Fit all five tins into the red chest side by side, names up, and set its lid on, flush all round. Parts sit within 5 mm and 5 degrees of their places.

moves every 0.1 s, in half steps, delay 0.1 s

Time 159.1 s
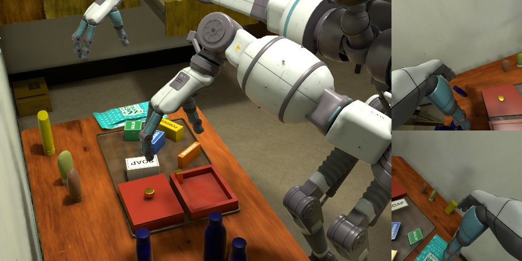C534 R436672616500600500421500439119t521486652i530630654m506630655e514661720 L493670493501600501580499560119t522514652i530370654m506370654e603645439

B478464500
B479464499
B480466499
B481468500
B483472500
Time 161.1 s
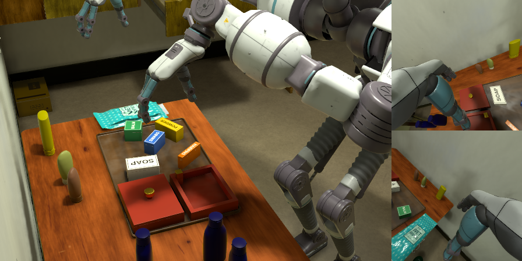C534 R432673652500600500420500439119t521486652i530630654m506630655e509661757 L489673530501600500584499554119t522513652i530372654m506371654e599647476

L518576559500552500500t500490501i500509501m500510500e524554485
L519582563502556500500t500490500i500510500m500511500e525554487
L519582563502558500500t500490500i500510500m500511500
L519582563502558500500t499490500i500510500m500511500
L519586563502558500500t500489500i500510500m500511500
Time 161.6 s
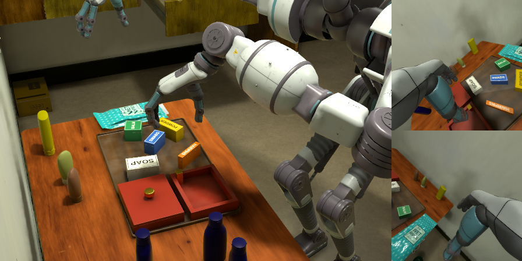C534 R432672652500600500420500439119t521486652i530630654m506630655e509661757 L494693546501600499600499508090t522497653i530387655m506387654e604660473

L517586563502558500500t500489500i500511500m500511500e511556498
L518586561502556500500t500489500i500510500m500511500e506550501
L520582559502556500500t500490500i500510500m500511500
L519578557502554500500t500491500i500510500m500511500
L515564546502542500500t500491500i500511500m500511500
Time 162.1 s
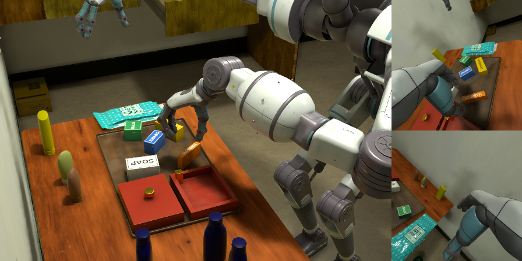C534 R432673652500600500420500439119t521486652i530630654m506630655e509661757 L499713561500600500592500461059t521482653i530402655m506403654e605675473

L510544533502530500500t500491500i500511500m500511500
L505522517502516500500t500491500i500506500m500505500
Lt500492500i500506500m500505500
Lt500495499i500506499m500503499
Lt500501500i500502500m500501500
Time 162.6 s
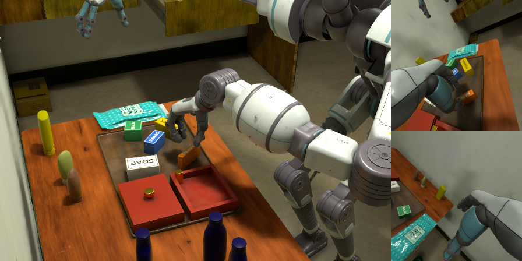C534 R432673652500600500420500439119t521486652i530630654m506630655e509661757 L501723568500600501580501441031t522468653i530417655m506417655e604682475

L500504500t500499500m500501500
L500516500500500498500t500495499i500503499m500501500
L500530498t501486497i500509498m500505499
L500538500t500501500i500499500m500499500e504514503
L500538500t500504501m500498500
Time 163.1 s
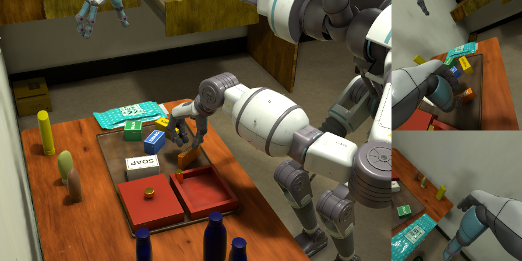C534 R432673652500600500420500439119t521486652i530630654m506630655e509661757 L501726568501600501581500441021t522462652i530422654m506420654e605683475

L500530500
L502526500
L502514500
hold
hold
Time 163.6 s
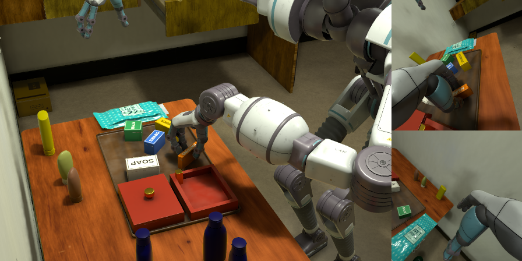C534 R432673652500600500420500439119t521486652i530630654m506630655e509661757 L501734568501600501581500441027t522466653i530418655m506418654e606687476

Lt500499500i500502500m500501500
Lt500496500i500505500m500504500
hold
Lt500496500i500505500m500504500
Lt500497500i500505500m500504500
Lt499497500i500505500m500504500
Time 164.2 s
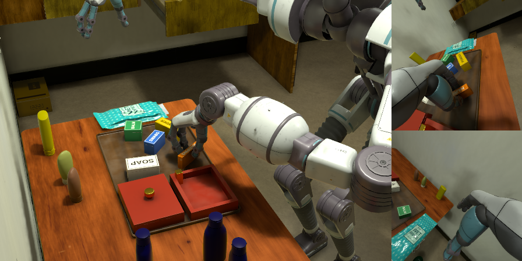C534 R432673652500600500420500439119t521486652i530630654m506630655e509661757 L501734568500600501581500441019t522462653i530423655m506422654e606687476

Lt499500500i500503500m500504500
Lt500502500i500500499m500504500
Lt501496499i500504499m500501500
Lt502485496i500510497m500502499
Lt502475492i500515495m500504497
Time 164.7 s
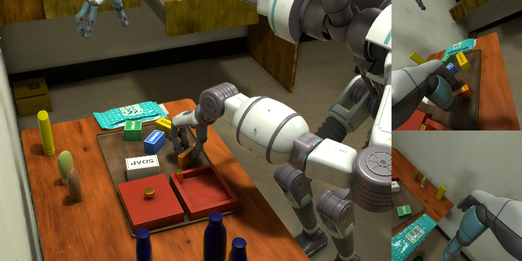C534 R432673652500600500420500439119t521486652i530630654m506630655e509661757 L501734568500600501581500441015t522462653i530427654m506426654e606687476

Lt502474491i499517493m500507496
L500496500
L498474498t503476492
L499450494
L498434479500494500500e504460489
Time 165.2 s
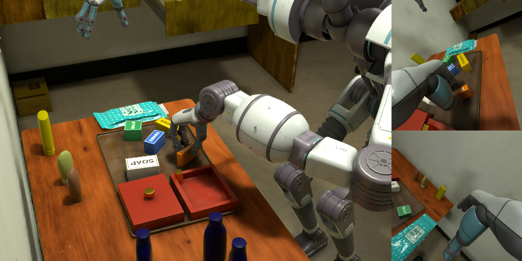C534 R432673652500600500420500439119t521486652i530630654m506630655e509661757 L501730568500600501581500441012t521459653i529428654m506426654e605686476

L498432461500486500500e516454483
L498448442500468500500
L498470430500452498500
L497486426500446498500
L497494426500446500500
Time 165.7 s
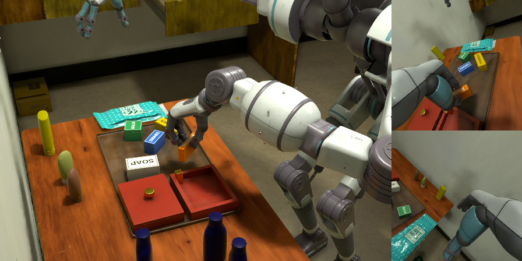C534 R432673652500600500420500439119t521486652i530630654m506630655e509661757 L501717554501600501594500465012t521459653i529428654m506426654e611677472

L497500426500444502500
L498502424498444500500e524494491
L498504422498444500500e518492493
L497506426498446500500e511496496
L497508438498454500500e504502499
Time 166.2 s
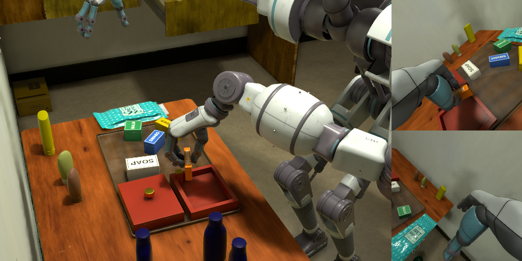C534 R432673652500600500420500439119t521486652i530630654m506630655e509661757 L500717534500600502599499516012t521459653i529428654m506426654e618676469

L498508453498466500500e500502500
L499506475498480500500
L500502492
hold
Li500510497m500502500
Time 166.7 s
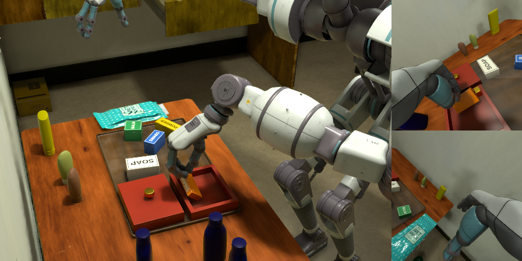C534 R432673652500600500420500439119t521486652i530630654m506630655e509661757 L499718526500600501593499537000t521448650i529435652m506432651e619677469

Lt500509504i501494503m500495504
L502504500500502502500t500506504i501498503m500498504
L506510501499504506500t500503503i501500502m500500503
L508516502499504506500t500496500i500504500m500504500
L504514501t500495500m500505500
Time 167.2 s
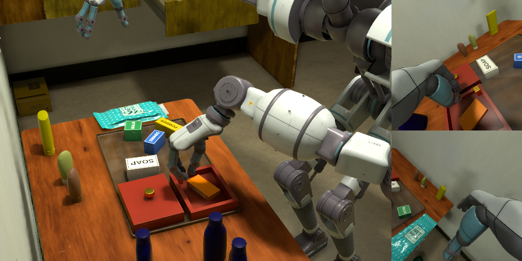C534 R432673652500600500420500439119t521486652i530630654m506630655e509661757 L500720526498600500594502535001t521453653i530433655m506431655e620677468

L500508500t501490497i500507497m500503498
Lt502481493i499513495m500505497
L500500500t503479492i499515494m500506497
Lt502488496i499510497m500502500
L502502500500498500500t502493497i500505498m500498501
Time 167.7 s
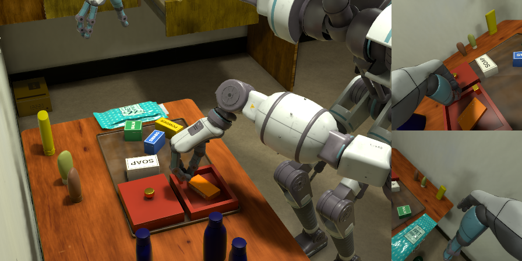C534 R432673652500600500420500439119t521486652i530630654m506630655e509661757 L500721526497600500594502534000t520447652i529435655m506437653e621679468

L505504503500494500500t501509500i501490501m500491501
L507508506500492500500t500527501i501475501m500478502
L509508508500488498500t501527502i501473501m500475501
L512510509500486498500t500524500i500482499
L514512509500484500500i500490499m500488500
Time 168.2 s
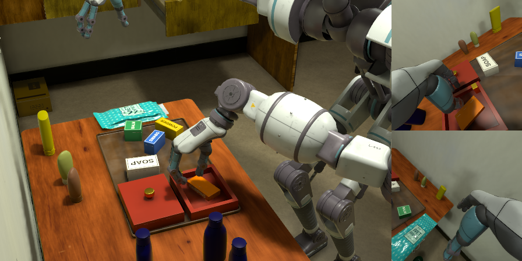C534 R432673652500600500420500439119t521486652i530630654m506630655e509661757 L502722527498600500592502540033t521469654i530414656m506417655e621680469

L515514507500484498500
L515512507500484498500t500502500m500496500
L512512509498484498500t500500501
L512514511498484498500i499500500
L512512511500484498500e487502503
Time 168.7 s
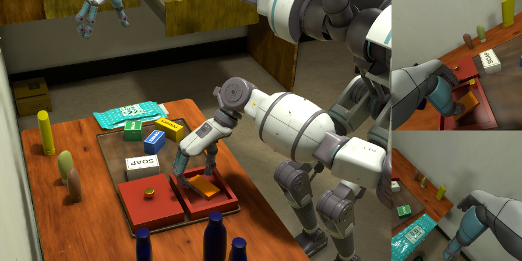C534 R432673652500600500420500439119t521486652i530630654m506630655e509661757 L506726529499600500584501555055t521480653i530404655m506405655e619683470

L514512509500486498500
L513510507500488498500
L509508506500488498500
L507506504500490498500
L505504503
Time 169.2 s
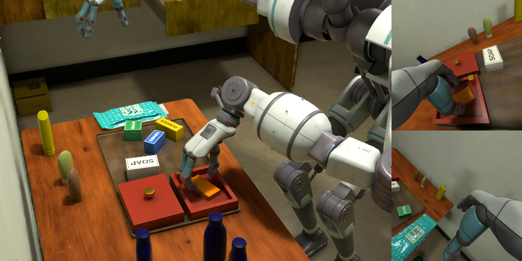C534 R432672652500600500420500439119t521486652i530630654m506630655e509661757 L509729531500600501576499565055t521480654i530404655m506405655e616684471

L502502502500498500500
hold
hold
hold
L502522500498498500500
L502542500
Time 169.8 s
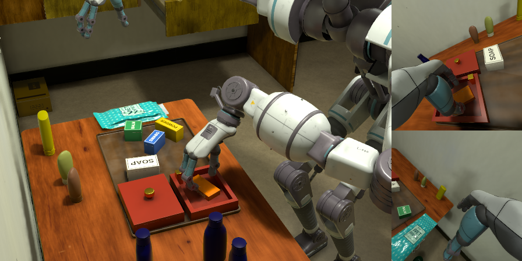C534 R432673652500600500420500439119t521486652i530630654m506630655e509661757 L510729532500600501575499566055t521480654i530404655m506405655e615685471

L500542502
L500530500e502508502
L500516500
Lt501500500
hold
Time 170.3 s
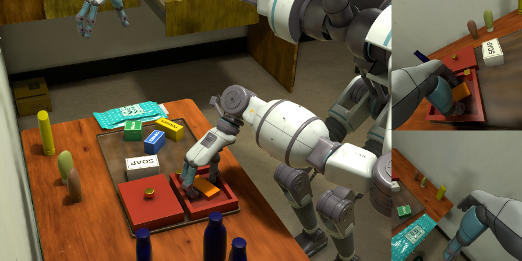C534 R432672652500600500420500439119t521486652i530630654m506630655e509661757 L510736532501600500575499567055t521480653i529404655m506405655e616688472

hold
L502506500498500500500t501496500i500504500m500504500
L502496500t501495500i500505500m500505500
L500474500t500495500i500506500m500505500
L497450505t500495500i500506500m500505500
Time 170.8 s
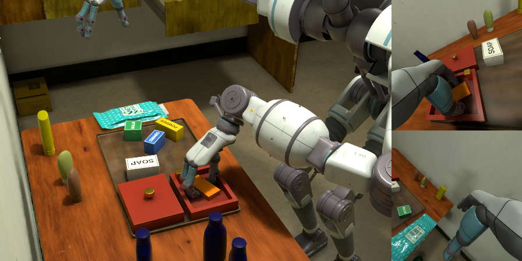C534 R432673652500600500420500439119t521486652i530630654m506630655e509661757 L510736532501600500575499566049t521477653i529407655m506408655e615688472

L492444529500506500500t500496500i500506500m500505500
L487452554500514500500t500496500i500506500m500505500e459474510
L479474579500524500500t500495500i500506500m500505500e447482518
L476492597500530500500t500495500i500506500m500505500e437496528
L474504605500532500500t500495500i500506500m500505500e434508533
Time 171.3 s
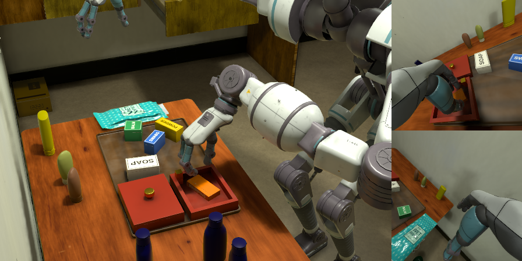C534 R432672652500600500420500439119t521486652i530630654m506630655e509661757 L507724542500600500581500559035t521471653i529417655m506415655e607683474

L474506603500530500500t500495500i500506500m500505500e436508534
L476516595500528500500t500495500i500506500m500505500e442512535
L480526586502526500500t500495500i500506500m500505500e452518533
L486546556502516500500t500495500i500506500m500505500e475528523
L493560525t500495500i500506500m500505500e495536513
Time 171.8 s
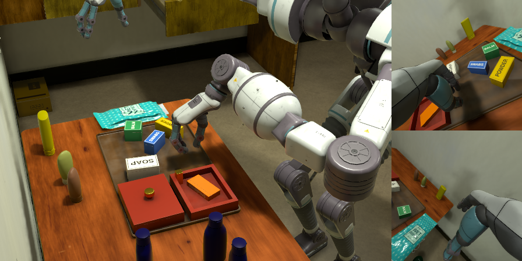C534 R432673652500600500420500439119t521486652i530630654m506630655e509661757 L501728568501600499594500535018t522463654i529426655m506423655e591685483

L499554504t500494500i500507500m500505500e507532506
L502538500t500494500i500506500m500505500
L500518498t499494500m500505500
Lt499494500m500506500
Lt500494499
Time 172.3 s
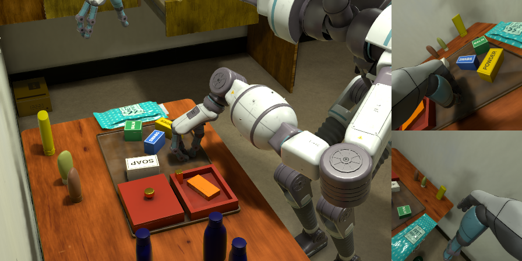C534 R432673652500600500420500439119t521486652i530630654m506630655e509661757 L500739572501600500594500533002t522455654i529435655m506431655e590692485

Lt500495498i500503498m500502499
L500500500t501492498i500505498m500501499
L500478500t500501499i500496500m500493500
L500452498t500518501i501480501m500482501
L502432490t501523501i500476500m500477501e496460491
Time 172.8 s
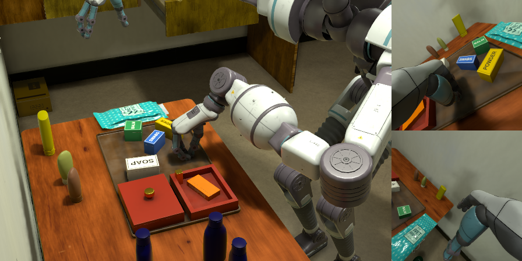C534 R432673652500600500420500439119t521486652i530630654m506630655e509661757 L500737572501600500594499533000t521451653i530435655m506434654e590691485

L506430479t500525500i500477500m500477500e506454483
L512444453500490500500i500485499e523464476
L517468428500480498500e543480468
L520486414500478498500e554490468
L521496410500476500500m500499500e558494469
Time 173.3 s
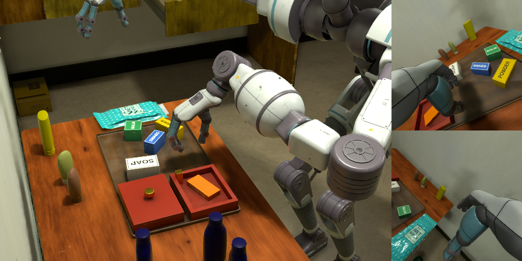C534 R432673652500600500420500439119t521486652i530630654m506630655e509661757 L502723562501600500592500539053t521479653i530406654m506405654e595682480

L523500411500476500500e559496472
L522502413500476500500e556496475
L519512418500476500500e554500479
L517524428500478500500
L513532450500484500500
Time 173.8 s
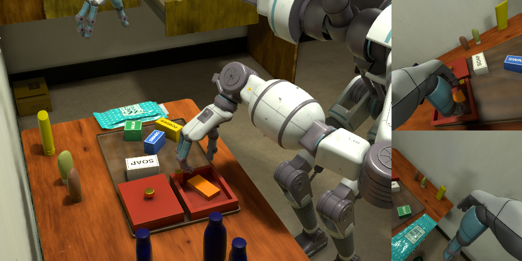C534 R432673652500600500420500439119t521486652i530630654m506630655e509661757 L508723539500600501581499559055t521480653i530405654m506404654e611682472

L508532473498488500500
L502520490
hold
hold
L500500500
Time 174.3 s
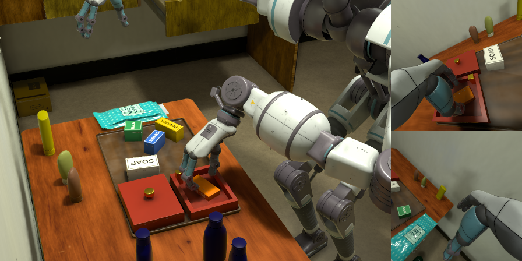C534 R432673652500600500420500439119t521486652i530630654m506630655e509661757 L510729532501600500575499566055t521480653i530405654m506404654e615685471

L500504500
L500520500
L502534502500498500500
L502534500e502512502
L500526500
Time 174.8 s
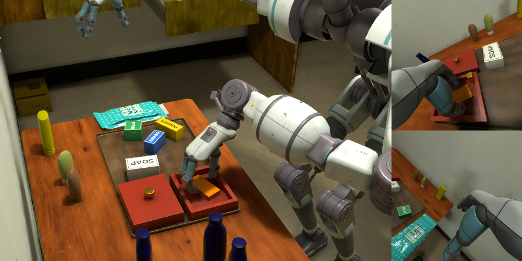C534 R432673652500600500420500439119t521486652i530630654m506630655e509661757 L510733532501600500575499566055t521480653i530405654m506404654e615687472

L500514500
hold
hold
Lt500496500i500503500m500504500
Lt500495500i500504500m500505500
Lt500495500i500504500m500505500
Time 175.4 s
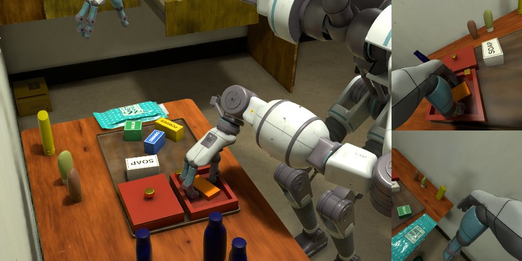C534 R432673652500600500420500439119t521486652i530630654m506630655e509661757 L510736532501600500575499566055t521480653i530405654m506405654e616688472

Lt500496500i500504500m500505500
Lt500496500i500504500m500505500
Lt500496500i500504500m500505500
Lt500501500i500504500m500500499
Lt500497500i500501500m500501500
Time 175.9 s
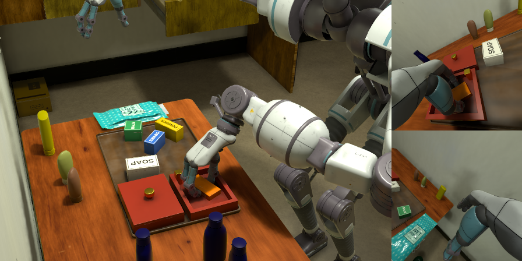C534 R432673652500600500420500439119t521486652i530630654m506630655e509661757 L510736532501600500575499566042t521475653i530412654m506413655e616688472

Lt501488498i500505499m500504499
Lt502479496i500510498m500507498
Lt502478495i500512497m500508497
Lt501479495i500514497m500509497
hold
Lm501509498
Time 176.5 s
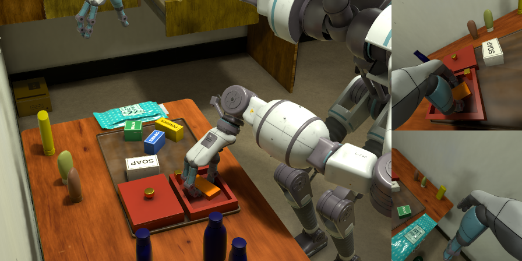C534 R432673652500600500420500439119t521486652i530630654m506630655e509661757 L510736532501600500575499566039t522472653i530413654m505413654e616688472

hold
L500486500
L500462500
L495446515500504500500
L489446541500512498500e466472505
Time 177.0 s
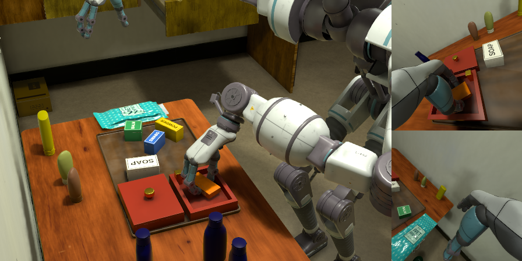C534 R432673652500600500420500439119t521486652i530630654m506630655e509661757 L510732532500600500575500566039t522473653i530413654m506413655e615687472

L481462570500520498500e450478512
L477484591500526500500e443494521
L475500601500532500500e439506528
L472504603500534500500e439506530
L475512599502532500500e442508533
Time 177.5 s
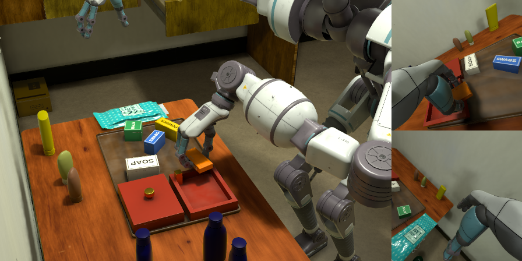C534 R432673652500600500420500439119t521486652i530630654m506630655e509661757 L505725551501600500586499550039t522473653i530413654m506413655e602683476

L477520591502530500500e448514532
L481536570502522500500e464524527
L490556537e486534519
L498560512e502534509
L500546502
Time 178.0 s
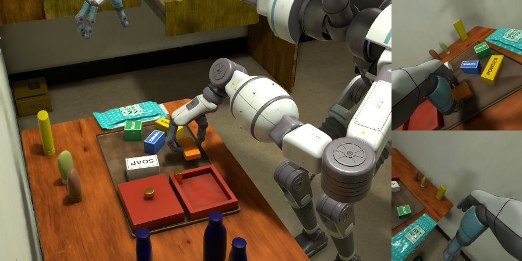C534 R432673652500600500420500439119t521486652i530630654m506630655e509661757 L500732571502600500595498530039t522473653i530413654m506413655e590688484

L502528500
L500510498500500500500
hold
hold
hold
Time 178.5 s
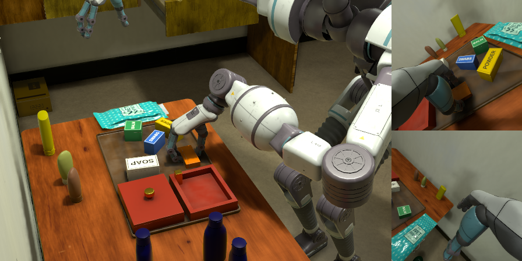C534 R432673652500600500420500439119t521486652i530630654m506630655e509661757 L500739571501600500595499530039t522473653i530414654m506414655e591692484

Lt501489498i499506499m500504499
Lt500499500i500500501m500501500
Lt500501500i500499500m500499500
hold
Lt500500499i500499500m500499500
L500502500i500498500m500498500
L500500500t500504500i500494500m500494500
L500494500t500508501i500488500m500489500
L498474500t500511501i500484500m500488500
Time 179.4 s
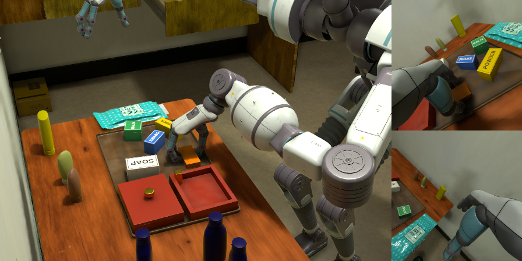C534 R432673652500600500420500439119t521486652i530630654m506630655e509661757 L500739571501600501595499530046t521476653i530411654m506410655e591692484

L498454500500502500500t500511500m500489500
L498458498507516497500t500510500i500491500m500490500
L497474495514532493500t500510500i500492500m500490500e532478476
L496488491518542492500t500510500i500491500m500490500e540484474
L494492491520548490500t500511500i499490500m500489500
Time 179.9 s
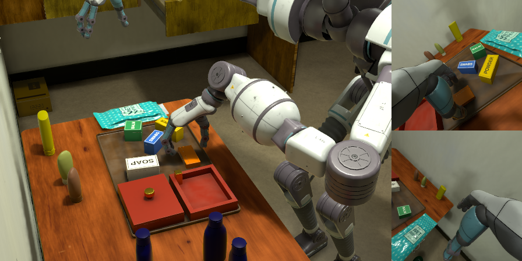C534 R432673652500600500420500439119t521486652i530630654m506630655e509661757 L499731571504600505598495519080t521492654i530392655m506392655e594687482

L493496494520550490500t500510500i499491500m500490500
L493496494520548490500t500506500
L493496494522548490500i500497500
L493496494522548490500
L491498494522548490500
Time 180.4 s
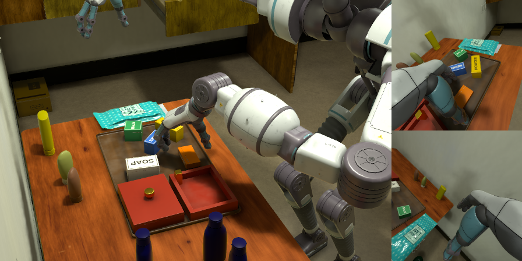C534 R432673652500600500420500439119t521486652i530630654m506630655e509661757 L499729570518597517595487473105t521505653i529380655m506379655e600687478

L491496496522550490500
L491498496522550490500
L493500496520548490500
L492504498519548488500e449518536
L492506498519550488500e442514543
